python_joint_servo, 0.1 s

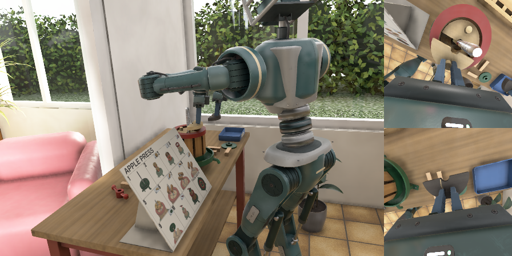R joints 74 35 -83 90 -107 79 25, 528 -141 206, 15 9 -98, 49 -87 0, 14. L joints 82 36 -88 119 -101 95 128, 383 119 253, 7 8 -99, 71 -70 -1, 14. Torso joints 438. Base. Camera -655 1003 648, 74 -60 -30, -65 -76 -6
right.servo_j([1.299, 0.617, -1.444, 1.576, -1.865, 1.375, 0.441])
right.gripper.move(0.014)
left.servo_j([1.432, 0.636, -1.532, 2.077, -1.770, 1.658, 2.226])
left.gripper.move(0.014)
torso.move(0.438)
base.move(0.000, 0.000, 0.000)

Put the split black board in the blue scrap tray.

right.servo_j([1.253, 0.681, -1.447, 1.501, -1.865, 1.303, 0.310])
right.gripper.move(0.000)
left.servo_j([1.433, 0.606, -1.532, 2.043, -1.779, 1.657, 2.224])
left.gripper.move(0.000)
